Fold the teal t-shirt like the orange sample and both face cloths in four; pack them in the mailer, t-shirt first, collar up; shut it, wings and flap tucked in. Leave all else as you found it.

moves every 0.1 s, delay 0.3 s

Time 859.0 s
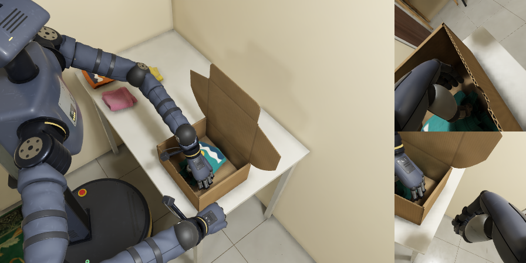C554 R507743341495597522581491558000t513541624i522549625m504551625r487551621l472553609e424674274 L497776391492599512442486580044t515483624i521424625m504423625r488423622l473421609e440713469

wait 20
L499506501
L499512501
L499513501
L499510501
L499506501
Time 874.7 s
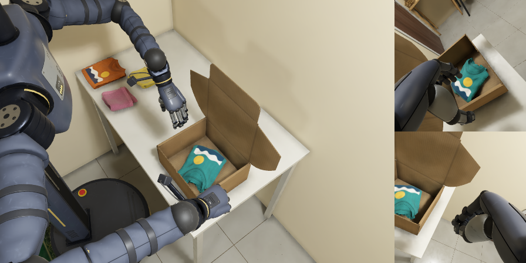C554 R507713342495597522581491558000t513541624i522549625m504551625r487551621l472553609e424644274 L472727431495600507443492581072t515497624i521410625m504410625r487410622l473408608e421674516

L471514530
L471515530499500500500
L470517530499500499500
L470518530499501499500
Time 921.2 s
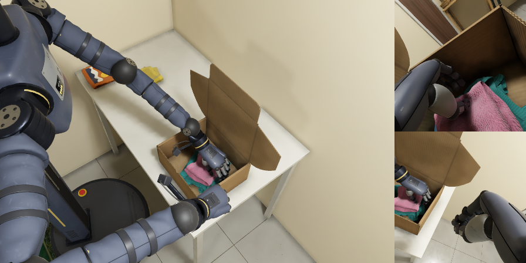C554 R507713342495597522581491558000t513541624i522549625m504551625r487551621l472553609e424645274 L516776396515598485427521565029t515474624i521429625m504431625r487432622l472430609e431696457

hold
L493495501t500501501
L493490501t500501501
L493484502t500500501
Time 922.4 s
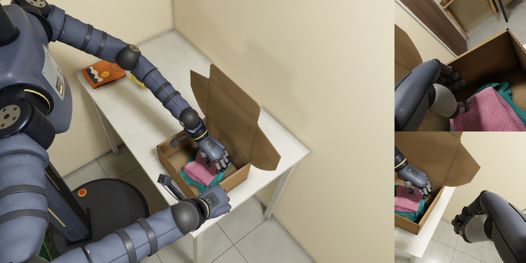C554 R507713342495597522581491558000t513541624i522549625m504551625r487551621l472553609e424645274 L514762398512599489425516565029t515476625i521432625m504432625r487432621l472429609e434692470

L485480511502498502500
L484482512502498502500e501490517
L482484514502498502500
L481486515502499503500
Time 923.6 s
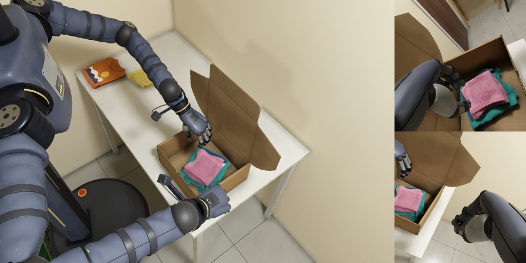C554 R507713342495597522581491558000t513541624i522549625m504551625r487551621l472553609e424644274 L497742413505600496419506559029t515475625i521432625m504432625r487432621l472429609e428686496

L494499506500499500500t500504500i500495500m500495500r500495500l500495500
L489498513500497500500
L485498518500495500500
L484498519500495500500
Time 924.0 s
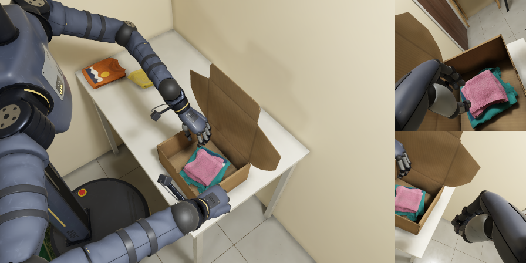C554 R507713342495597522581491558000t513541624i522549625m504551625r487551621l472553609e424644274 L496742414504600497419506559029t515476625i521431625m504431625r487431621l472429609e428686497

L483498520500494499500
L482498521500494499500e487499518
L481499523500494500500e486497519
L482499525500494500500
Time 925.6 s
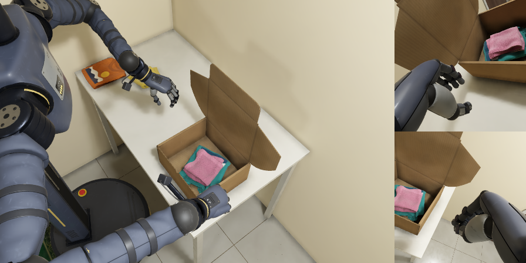C554 R507713342495597522581491558000t513541624i522549625m504551625r487551621l472553609e424644274 L465740460510599498402510517038t515479625i521427625m504427626r487427621l472424609e388685529

L477510535500489499500
L477511534500488499500e479486508
L478511534501488499500e483485507
L478511534501489499500
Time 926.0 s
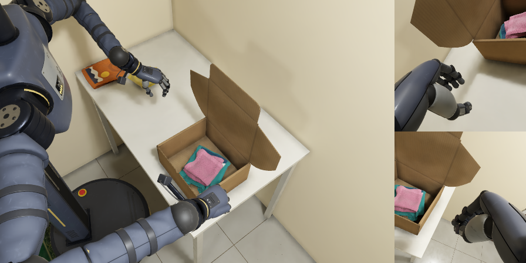C554 R507713342495597522581491558000t513541624i522549625m504551625r487551621l472553609e424644274 L457743474511599500401511502038t515479625i521427625m504427626r487427621l472424609e374680535

L478512533500489499500
L479512533500489499500
L479511532500488499500
L478511532501487499500
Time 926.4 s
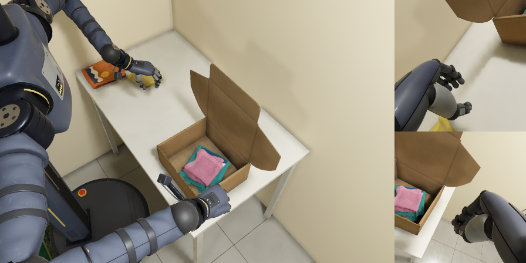C554 R507712342495597522581491558000t513541624i522549625m504551625r487551621l472553609e424644274 L448747489512599502402513485038t515479625i521427625m504427626r487427621l472424609e363672538

L478512532501487499500
L478512533501488499500
L478513532501488500500
L479514530501488500500
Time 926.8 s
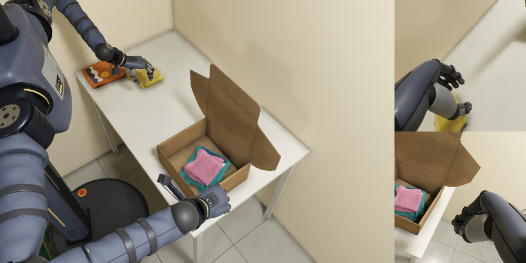C554 R507713342495597522581491558000t513541624i522549625m504551625r487551621l472553609e424644274 L438752505514599505407514465038t515479625i521427625m504427626r487427621l472424609e355666539

L481515527501488499500
L483515524501489499500
L486515520501490500500
L488516516500490500500
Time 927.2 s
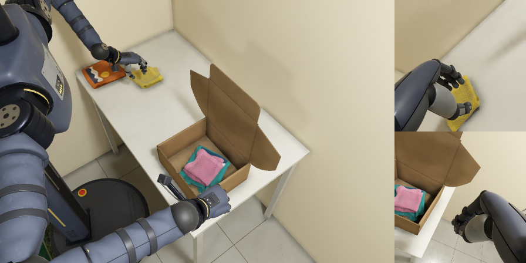C554 R507713342495597522581491558000t513541624i522549625m504551625r487551621l472553609e424644274 L429758519513599508415516449038t515479625i521427625m504427626r487427621l472424609e351661540

L491516511500492499500
L493517508501494499500
L496518506501497500500
L497518504e508515497
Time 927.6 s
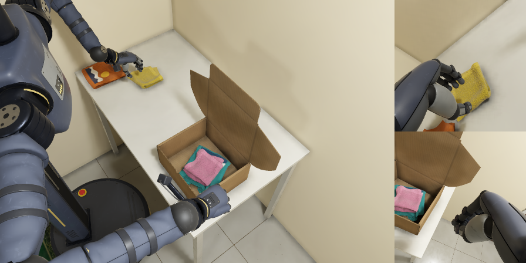C554 R507713342495597522581491558000t513541624i522549625m504551625r487551621l472553609e424644274 L424764527513599510424516437038t515479625i521427625m504427626r487427621l472424609e350663539

L497512502
hold
hold
hold
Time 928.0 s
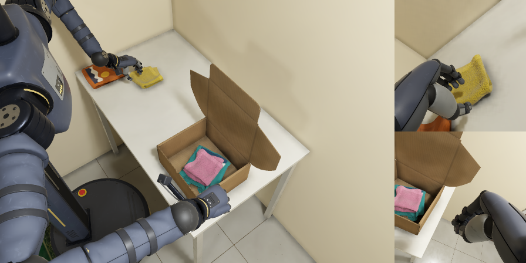C554 R507713342495597522581491558000t513541624i522549625m504551625r487551621l472553609e424644274 L423771530513599511426517434038t515479625i521427625m504427626r487427621l472424609e351668538

L499504500
L499508500499499501500
L500511500
L500512501499499501500
L499513500
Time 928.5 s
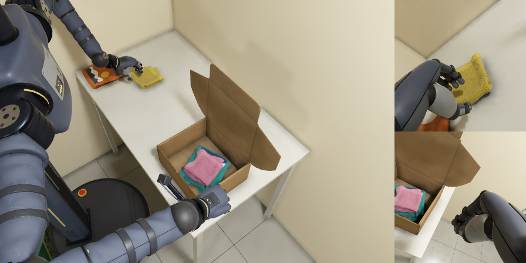C554 R507713342495597522581491558000t513541624i522549625m504551625r487551621l472553609e424644274 L423773530512599511426517434038t515479625i521427625m504427626r487427621l472424609e352669538

L499514500499499501500
L499514499
L498513500
L498511499
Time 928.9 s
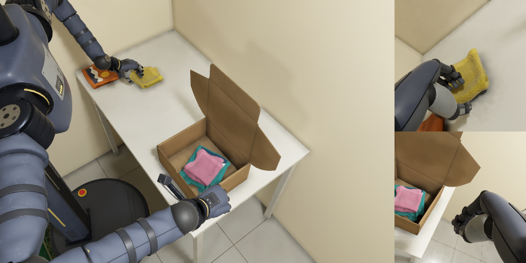C554 R507713342495597522581491558000t513541624i522549625m504551625r487551621l472553609e424644274 L423778530511599509427514433038t515479625i521427625m504427626r487427621l472424609e353672537

L498509500
L498506500
hold
Lr501499500
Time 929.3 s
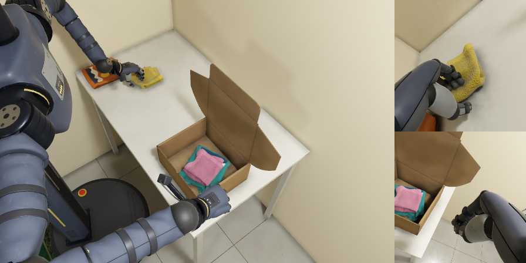C554 R507713342495597522581491558000t513541624i522549625m504551625r487551621l472553609e424644274 L423783530510599509427514433038t515479625i521427625m504427625r487427621l472424609e353676535

hold
Lt500493499i500503500m500504500r500504500l500504500
L498504499502500499500i500504500m500505500l500505500
L498504500503500497500i500504500r500504500
L498503500503500497500t500496500i500504500m500505500r500505500l500505500
L499503500502500498500i500504500m500505500l500505500
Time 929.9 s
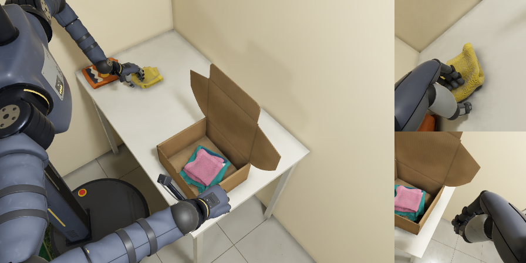C554 R507713342495597522581491558000t513541624i522549625m504551625r487551621l472553609e424644274 L423783531511599509427514433036t515478625i521427625m504427625r488427621l472425609e353677535

L499503501502500498500t500497500i500505500m500505500r500505500l500505500
L499503501502500498500t500497500i500505500m500505500r500505500l500505500
L500503500502500497500t500497500i500505500m500505500r500505500l500506500
L499503500503500497500t500497500i500505500m500505500r500505500l500506500
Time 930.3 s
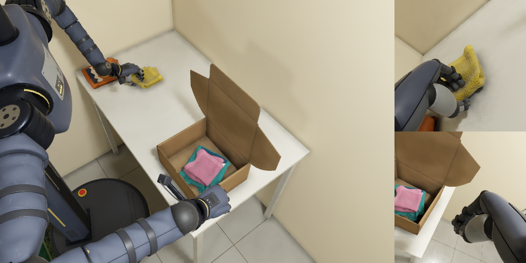C554 R507713342495597522581491558000t513541624i522549625m504551625r487551621l472553609e424644274 L424783531515598514428521434025t515472624i521432625m504432625r487433621l472431609e353679534

L499504501503500496500t500497500i500505500m500505500r500505500l500506500
L500504501503500496500t500496500i500505500m500505500r500505500l500506500
L500503501503500497500i500506500m500505500r500505500l501506500
L500503501t500495500i500506500m500505500r500505500l501506500
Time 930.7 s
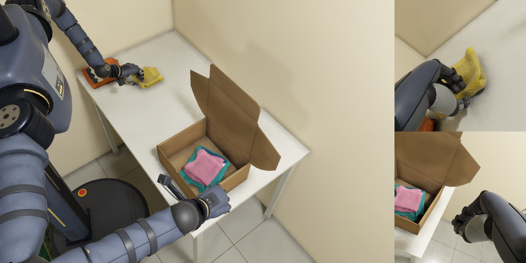C554 R507713342495597522581491558000t513541624i522549625m504551625r487551621l472553609e424644274 L425783532519596518429527435017t515468624i521437626m504437625r487438622l472438609e353681533

Lt499494500i500507500m500506500r500506500l500506500
Li500508499m500506499r500506500l500505500
Lt500498499i500509499m500506499r500506499
L498504500t500490498i500507498m500503499r500505499
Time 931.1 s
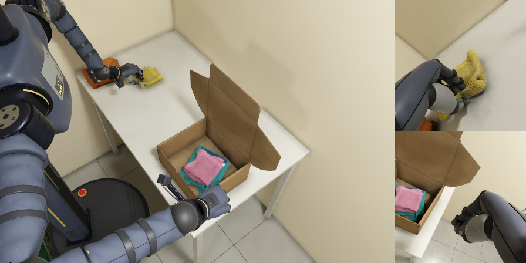C554 R507713341495597522581491558000t513541624i522549625m504551625r487551621l472553609e424644274 L425783533524595522430533436011t516467625i521442626m504442626r487444622l472446610e353683532

Lt501481494i499511496m500505498
Lt502472490i498514494m500507497
Lt502471488i498516493m501508496r500502500
Lt502473489
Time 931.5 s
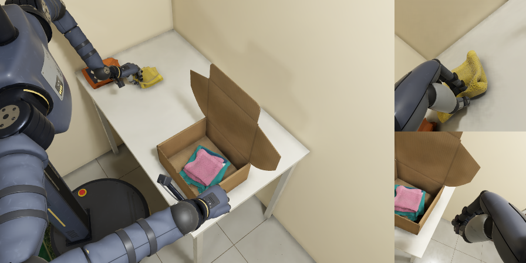C554 R507713341495597522581491558000t513541624i522549625m504551625r487551621l472553609e424644274 L426783533524594522431533436008t516468626i522445627m504445626r487450622l472451610e353683532

hold
hold
L498501500499500501500
L498497500
L499494500498500502500
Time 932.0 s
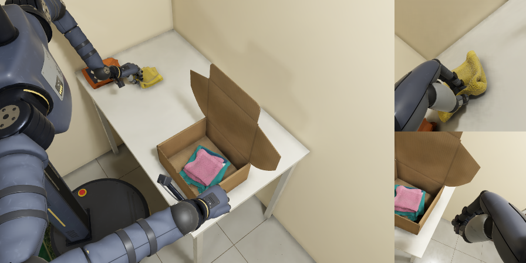C554 R507713341495597522581491558000t513541624i522549625m504551625r487551621l472553609e424644274 L426783533524594522430533436004t515463625i520444627m505445626r487452622l472451610e353683532

L500491500498500502500
L501488502498500502500
L502487502498501503500
L503487502498501503500
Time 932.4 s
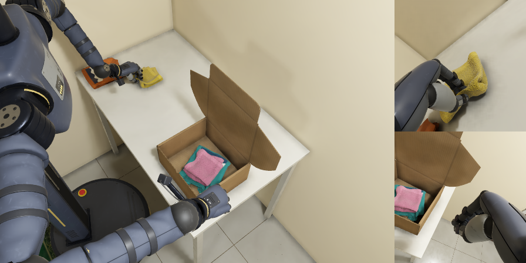C554 R507713342495598522581491558000t513541624i522549625m504551625r487551621l472553609e424645274 L426781533522595520430530435003t515463625i520444627m505445626r487452622l472451610e352681533

L503488503498501502500
L503489504498501502500
L504490503498502502500
L504492503498501502500
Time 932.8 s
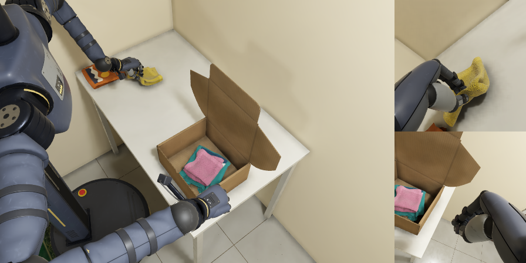C554 R507712342495597522581491558000t513541624i522549625m504551625r487551621l472553609e424644274 L427775534519597517428525435003t515463625i520444627m505445626r487452622l472451610e352675535

L503494502498501502500
L501496501
hold
L498501499
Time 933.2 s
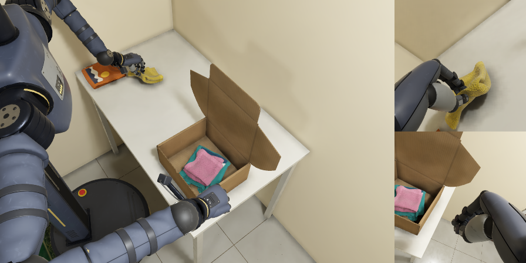C554 R507712342495597522581491558000t513541624i522549625m504551625r487551621l472553609e424644274 L429771535516598514426521436003t515463625i520444627m505445626r487452622l472451610e352670537

hold
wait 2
L503494501500502501500
L507487502499505501500
L510482502499507502500
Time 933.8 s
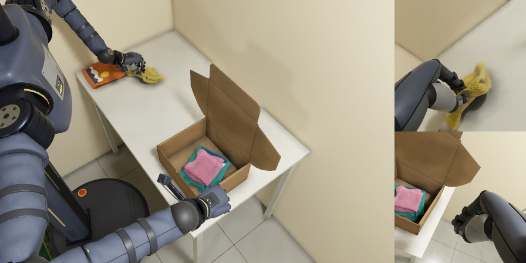C554 R507713342495597522581491558000t513541624i522549625m504551625r487551621l472553609e424644274 L429771536515598513426520436003t515463625i520444627m505445626r487452622l472451610e352669538

L511481501498508502500
L512479500498508502500
L510479498498509503500
L509479495498510503500
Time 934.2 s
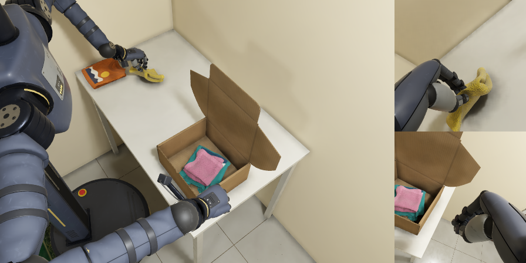C554 R507713342495597522581491558000t513541624i522549625m504551625r487551621l472553609e424644274 L432766536514598511421518441003t516463625i520444627m505445625r487453622l472451610e352665539

L507480493499511502500
L507481490499511502500
L507482489499511502500
L507483488499510501500
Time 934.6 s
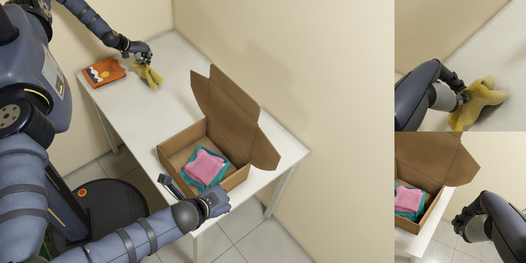C554 R507713342495597522581491558000t513541624i522549625m504551625r487551621l472553609e424644274 L438755535511599506412512453003t516463625i520444627m505446625r487453622l472451610e352657541

L507485487499510501500
Ri501503501 L506487486500509502500
L505489486500508502500
Ri500503500 L504491487499508501500
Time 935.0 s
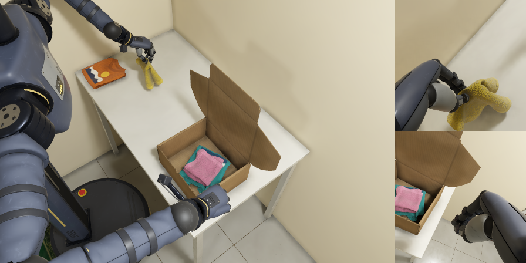C554 R507713342495597522581491558000t513541624i522549625m504551625r487551621l472553609e424644274 L442747530509600503406510468003t517463625i520444627m505446625r487453622l472451610e351652541

L504493489499506501500
Ri500501500 L501497493500503500500
hold
L497501499500500500500
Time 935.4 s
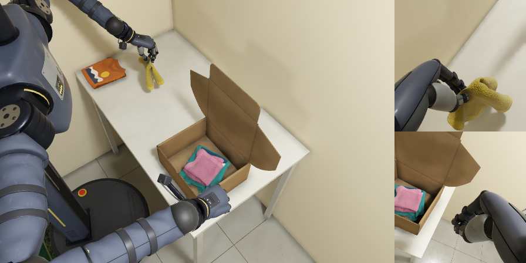C554 R507713342495597522581491558000t513542623i522550625m504551625r487551621l472553609e424644274 L445742525507600501402507480003t517463625i520444627m505446625r487453622l472451610e352651542

hold
hold
hold
hold
